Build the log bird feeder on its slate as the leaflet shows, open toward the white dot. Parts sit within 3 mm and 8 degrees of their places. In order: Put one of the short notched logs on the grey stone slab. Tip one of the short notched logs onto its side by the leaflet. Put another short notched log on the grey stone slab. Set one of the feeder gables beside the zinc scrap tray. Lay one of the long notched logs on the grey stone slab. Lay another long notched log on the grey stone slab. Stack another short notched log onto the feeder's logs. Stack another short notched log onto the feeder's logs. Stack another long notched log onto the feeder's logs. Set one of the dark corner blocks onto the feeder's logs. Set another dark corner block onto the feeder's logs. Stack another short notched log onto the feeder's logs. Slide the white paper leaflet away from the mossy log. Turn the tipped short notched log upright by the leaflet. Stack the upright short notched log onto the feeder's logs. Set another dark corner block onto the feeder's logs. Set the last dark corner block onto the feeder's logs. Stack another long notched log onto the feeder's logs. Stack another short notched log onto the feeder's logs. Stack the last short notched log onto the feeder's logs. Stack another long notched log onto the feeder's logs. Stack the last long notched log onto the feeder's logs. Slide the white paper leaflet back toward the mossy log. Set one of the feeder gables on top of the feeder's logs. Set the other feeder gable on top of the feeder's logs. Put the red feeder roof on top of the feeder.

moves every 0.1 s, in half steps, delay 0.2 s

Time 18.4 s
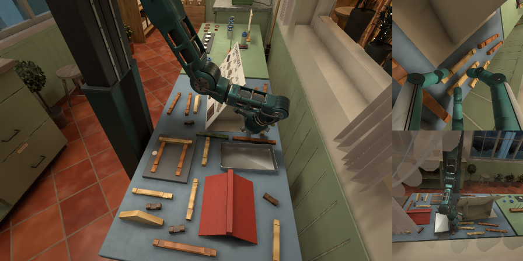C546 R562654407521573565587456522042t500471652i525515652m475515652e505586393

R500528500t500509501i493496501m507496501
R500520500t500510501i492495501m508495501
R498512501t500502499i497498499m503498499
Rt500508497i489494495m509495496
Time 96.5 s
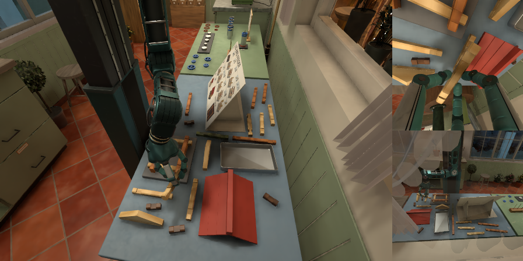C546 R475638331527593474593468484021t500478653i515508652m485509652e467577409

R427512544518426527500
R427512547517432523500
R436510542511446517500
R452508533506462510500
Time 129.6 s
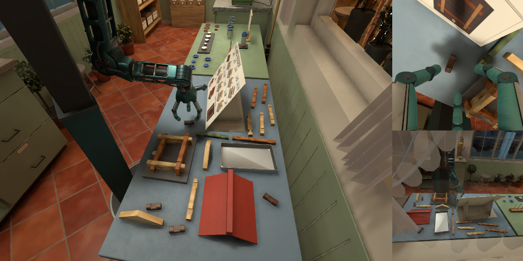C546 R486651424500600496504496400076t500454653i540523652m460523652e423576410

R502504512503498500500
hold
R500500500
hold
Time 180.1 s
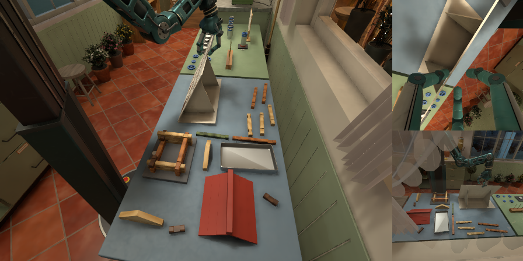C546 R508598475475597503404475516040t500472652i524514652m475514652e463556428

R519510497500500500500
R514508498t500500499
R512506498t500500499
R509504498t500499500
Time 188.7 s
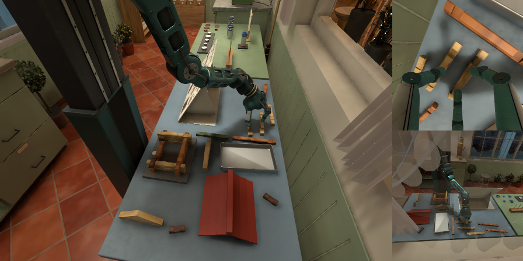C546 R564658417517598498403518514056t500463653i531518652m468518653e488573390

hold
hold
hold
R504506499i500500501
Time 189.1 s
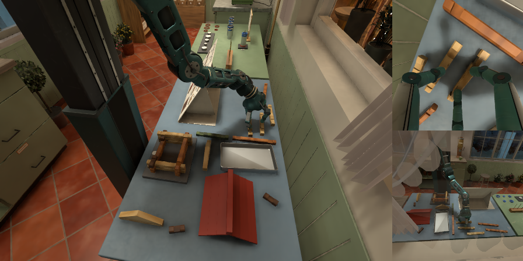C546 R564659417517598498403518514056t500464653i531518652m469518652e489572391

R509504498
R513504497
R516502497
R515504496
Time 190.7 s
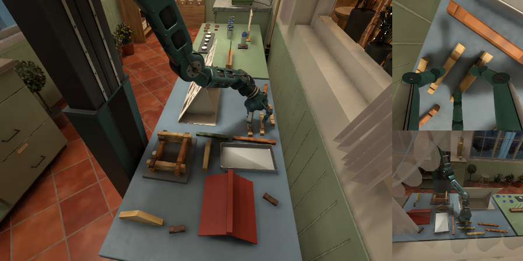C546 R567659417517598498403518514056t500463653i531518653m468518653e491572391

R509506498m500500499
R509506498
R507504496
R506496498
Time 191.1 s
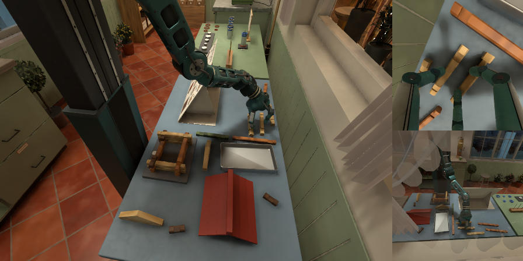C546 R568660416517598498403517514056t500463653i531518653m469518652e493571392

R502486499m500500501
R491478502
R481470503
R479464503
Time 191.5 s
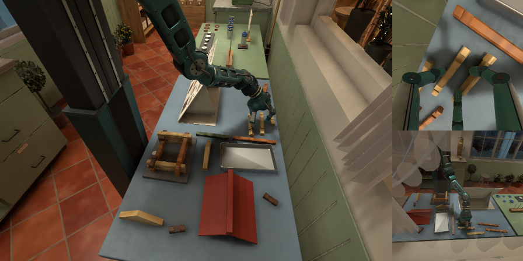C546 R569657416517598498403517514056t500463653i531518653m468518653e491571391

R479464503
R486478502
hold
R500500500
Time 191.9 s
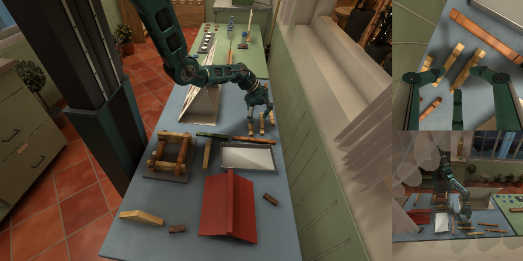C546 R564650417518598498403518514056t500463653i531518653m469518653e484574388

hold
hold
R503502500500502500500
R504506499500504500500
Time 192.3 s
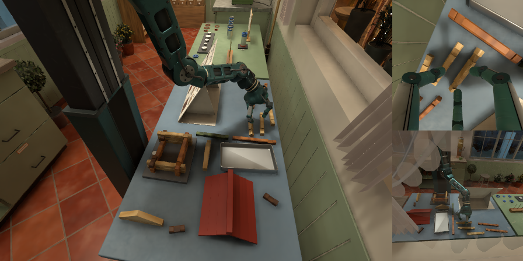C546 R564651417517598498403517514056t500463653i531518653m469518653e484574388

hold
hold
R500502500
hold
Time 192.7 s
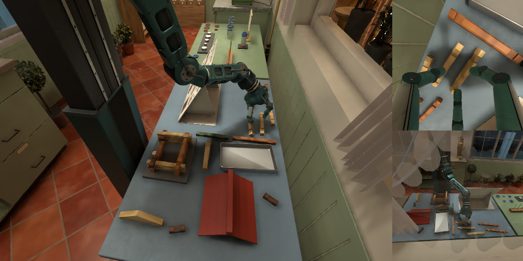C546 R565651417517598497403517516056t500463653i531518653m469518653e486573389

R500500500
hold
R501500502
R503512500
R504522499
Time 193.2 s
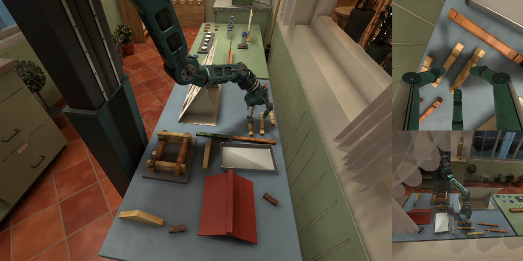C546 R565652417517598497403517516056t500463653i531518653m469518653e486573389

R504528499
R503526500
R500522500
R498516501
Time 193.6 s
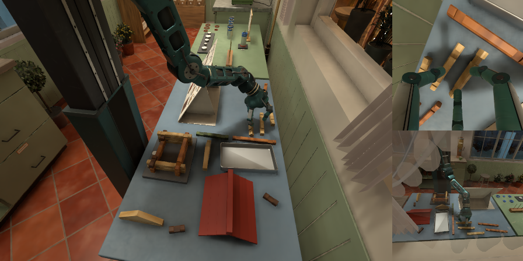C546 R566657417517598497403517516056t500463653i531518653m469518653e489572391

R497510500
hold
hold
R503510497
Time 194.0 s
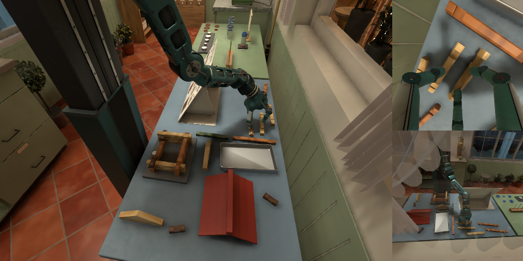C546 R566658417517598497403518516056t500463653i531518652m469518652e490572391

R506510498m499501500
R507512496
R507514496
R507514496
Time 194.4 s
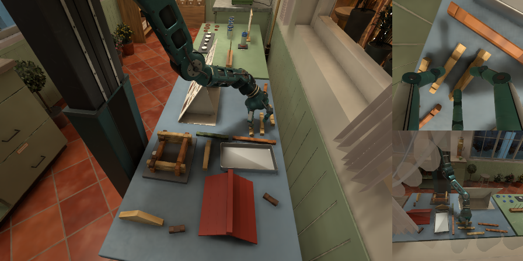C546 R567658417517598497403517516056t500463653i531518652m469518652e491571392

R505514496i501501501m498501501
R499506496
R501488502500502500500m499500501
R497476500
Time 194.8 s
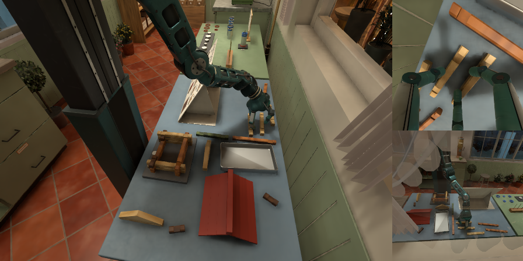C546 R569660416517599497403517516057t500463653i531518653m468519653e493571392

R494470500500500500500m501499500
R494468500
R497470503
R498482501
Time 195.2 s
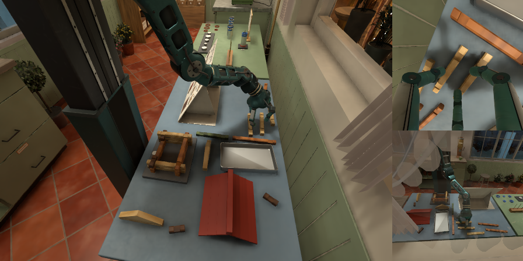C546 R568654416517599497403517516057t500463653i531518653m468518653e489572390

R498494501
hold
hold
R486504502501500510500t500503500i497498500m503498500
R470510505503500519500t500505500i495497500m505497500
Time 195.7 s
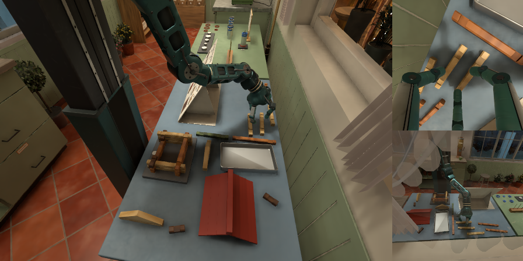C546 R568652416517599497403517516056t500463653i531518653m468518653e488573390

R463512505504498523500t500505500
R463512505504498520500t500503499i495497498m504497498
R475506505503500513500t500508497i489494496m511494496
R488504502t500501500i499500500m501500500
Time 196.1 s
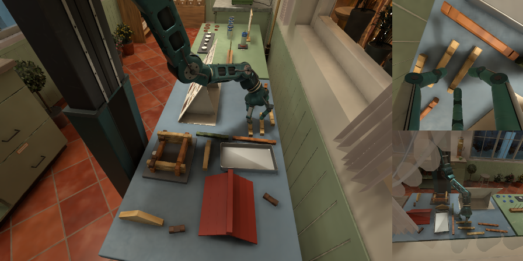C546 R561653417504600499401504516046t500468652i527516653m473516653e488573390

hold
Ri505503502m495503502
hold
hold
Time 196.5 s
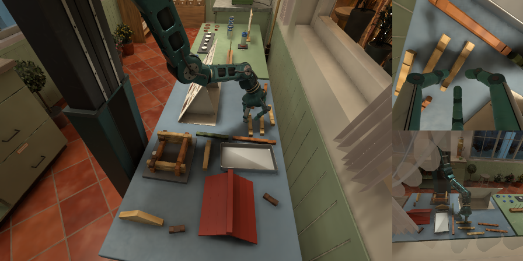C546 R559654418500600500401500516041t500470652i524514652m475514652e488573390

hold
R502516499500500503500t500501500i499499500m501499500
R502532499t500504499i495497498m505497498
R503540500t500502500i498499500m502499500
R503536500t500504500i496498500m503498500
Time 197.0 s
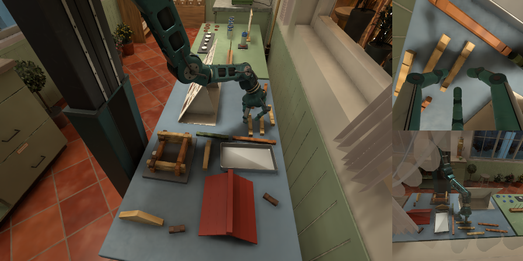C546 R559657418499600500401499516042t500471652i525515652m474515652e490572391

R500524500t500503501m502499501
R500514500t500504500i497498500m503498500
Rt500504500i496498500m504498500
Rt500505500m504498500
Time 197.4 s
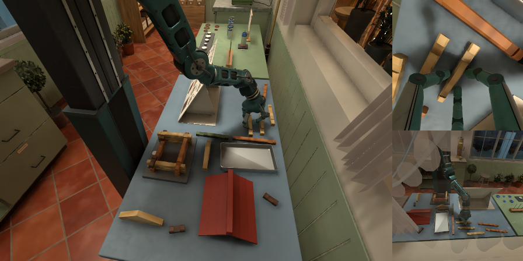C546 R559663418499600500401499516034t500475652i521512652m478513652e494570393

R500500500t500504500i496498500m504498500
Rt500499500i496498500m504498500
Rt500499500i501500500m504497500
Rm505497500
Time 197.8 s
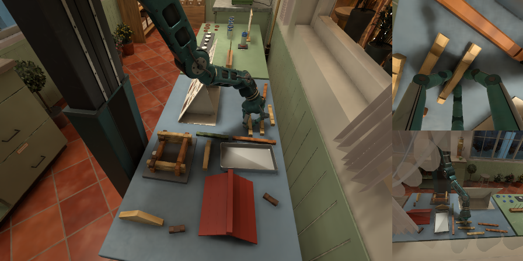C546 R559663418499600500401499516026t500479653i518511652m481511653e494570393

R500498500m505497500
R500486500t500505498i495497498m503498498
R499472498t500507497i492496497m504498497
R491456492502502506500
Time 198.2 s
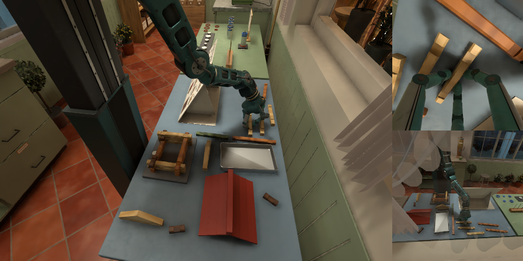C546 R559663418499600500401499516025t500477653i519511652m486508653e493571392

R477448483504506515500t500506498i497498499m503498498
R452450465508512528500
R429460447512520539500m502498499
R413468435516528550500i498498500m502497499
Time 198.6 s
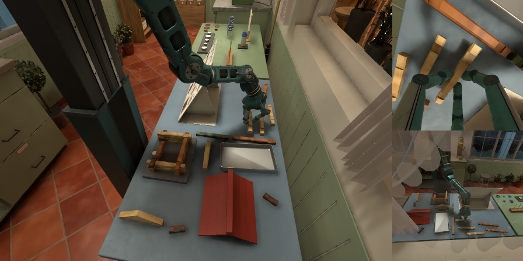C546 R556654415493600502402492519021t500477653i515509651m487508651e487573387

R406472430514534554500i498498500m501497499
R402476425514538554500i498498499m501497499
R403480423516544552500i498497499m501497499
R402482418521550550500i499497499m501496499
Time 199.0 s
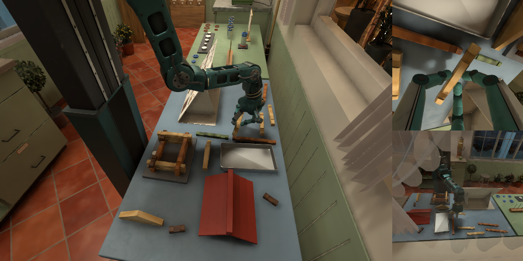C546 R536647402462591517417458536021t500477653i515509652m486508652e480575380

R402482415525554547500i499497499m501496499
R405484416527560538500i499497499m501496499
R405484416528564526500i499497499m501496499
R407486424522564513500i499497499m501496499
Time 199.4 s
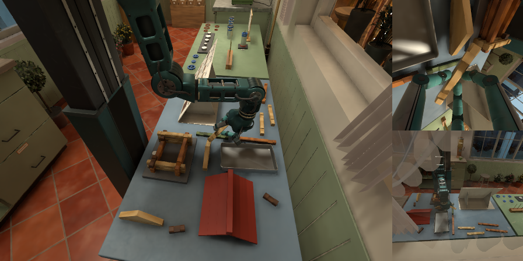C546 R516642386446569549453428550021t500477653i515509652m486508652e473577374

R409490433513562502500i499497499m501496499
R410492440496558493500i499497499m501496499
R411494445478556487500i500497499m501496499
R410498450461552488500i500497499m501496499
